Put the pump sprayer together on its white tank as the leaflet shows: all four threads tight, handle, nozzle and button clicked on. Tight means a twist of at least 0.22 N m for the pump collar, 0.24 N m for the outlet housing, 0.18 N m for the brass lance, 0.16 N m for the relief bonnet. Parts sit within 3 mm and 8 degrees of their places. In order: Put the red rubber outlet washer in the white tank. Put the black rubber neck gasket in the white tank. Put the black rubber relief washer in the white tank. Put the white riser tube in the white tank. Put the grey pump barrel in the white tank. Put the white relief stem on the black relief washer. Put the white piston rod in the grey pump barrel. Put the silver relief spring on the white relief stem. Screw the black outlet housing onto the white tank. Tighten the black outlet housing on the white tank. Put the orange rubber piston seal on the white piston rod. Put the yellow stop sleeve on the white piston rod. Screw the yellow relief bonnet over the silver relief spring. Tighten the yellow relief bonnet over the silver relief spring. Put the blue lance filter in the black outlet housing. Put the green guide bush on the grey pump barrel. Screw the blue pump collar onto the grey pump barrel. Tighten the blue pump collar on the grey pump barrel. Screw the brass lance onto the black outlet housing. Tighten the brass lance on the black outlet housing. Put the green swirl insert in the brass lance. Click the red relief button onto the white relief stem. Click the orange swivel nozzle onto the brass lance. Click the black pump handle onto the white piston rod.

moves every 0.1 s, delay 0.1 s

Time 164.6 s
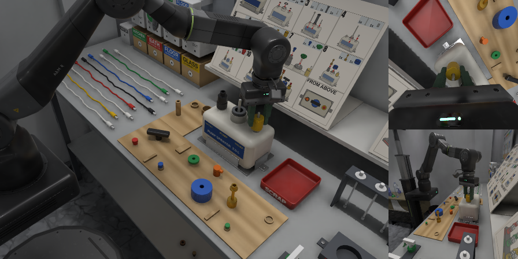C540 R545649430500600500400500501032e459554423

R499499500500556500500
R499499500499556500500
R499499500499556500500
R499499500500556500500
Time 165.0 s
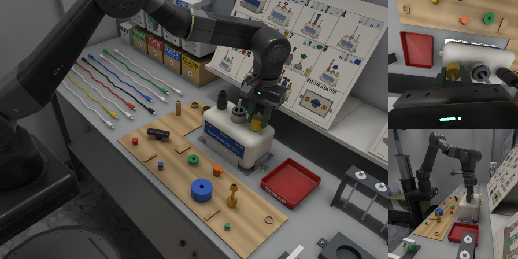C540 R545649430500600500433500574032e459554423

R499499500500556500500
R499499500500556500500
R499499500500556500500
R499499500499556500500
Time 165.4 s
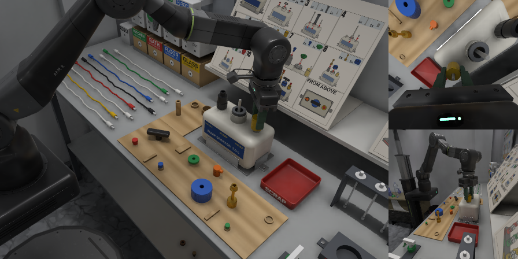C540 R545649430500600500498500600032e459554423

R499499500499556500500
R499499500500555500500
R499499500500555500500
R499499500500556500500
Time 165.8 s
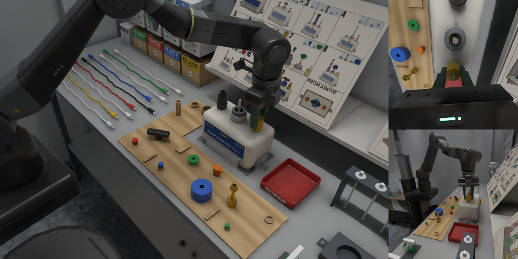C540 R545649430500600500578500562032e459554423

R499499500500556500500
R499499500500556500500
R499499500500556501500
R499499500500556501500
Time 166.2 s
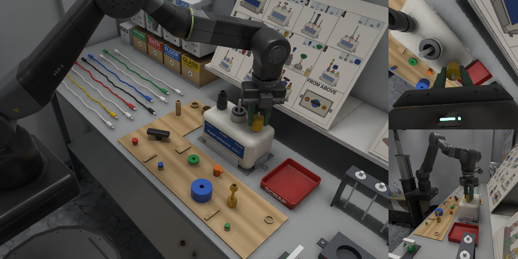C540 R545649430500600500599500485032e459554423

R499499501500556500500
R499499501500556500500
R499499500500552500500
R499499500500533500500
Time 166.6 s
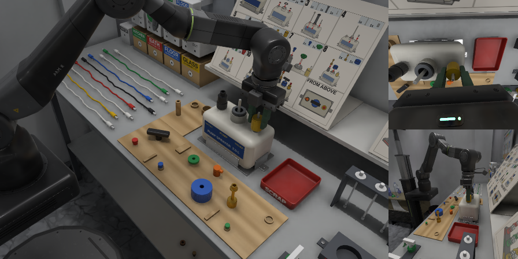C540 R545649430500600500558500418032e459554423

R499499500500513500500
hold
hold
R499499500500500500514
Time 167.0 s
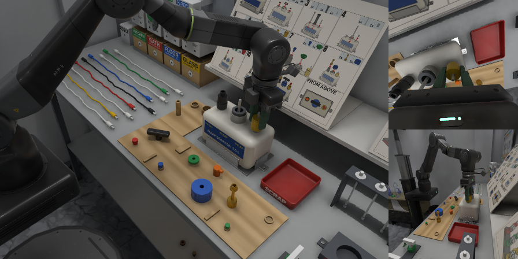C540 R545649430500600500548500412032e459554423

R499499500500500500510
hold
hold
hold
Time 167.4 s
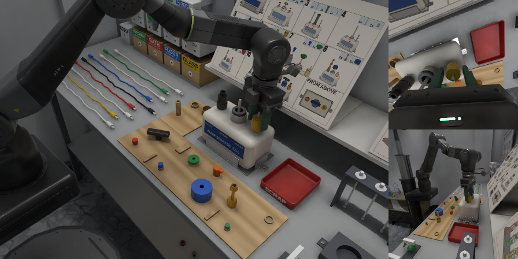C540 R545649430500600500548500412046e459554423

hold
R498499500500496500500
R499499500500477500500
R499499500500457500500
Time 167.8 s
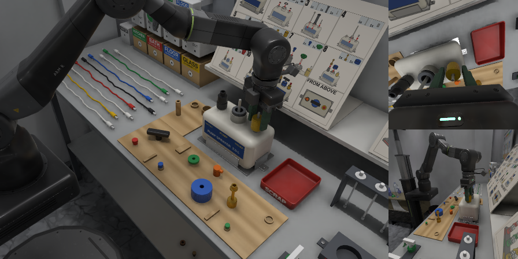C540 R545649430500600500553500415042e459554423

R499499500500447500500
R498499500500445500500
R498499500500445500500
R498499500500445500500
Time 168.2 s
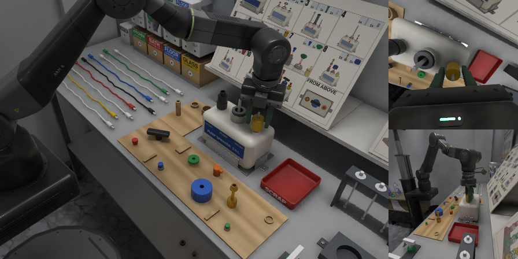C540 R545649430500600500597500476042e459555423

R499499500500445500500
R499499500501445500500
R499499500500445500500
R498499500500446500500
